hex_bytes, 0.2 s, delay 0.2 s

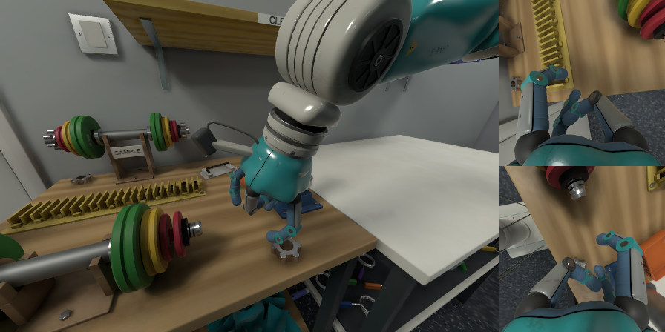R 7 170 199, -27 94 20, 67 4 74, 1, tips 0 24 85, 36 0 123, 0 38 123, -37 0 123. L -467 173 185, 45 80 40, 74 -9 -67, 0, tips 0 -23 85, 36 0 123, 0 -12 124, -36 0 123. Base. Head -14 24. Camera 252, 0 40 91, 100 0 0

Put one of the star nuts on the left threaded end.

7808327F06087626DFFE18008008008008008008008008008008008008A165A90B98B72FA87FFF800800800800800800800800800800800800800800800800800
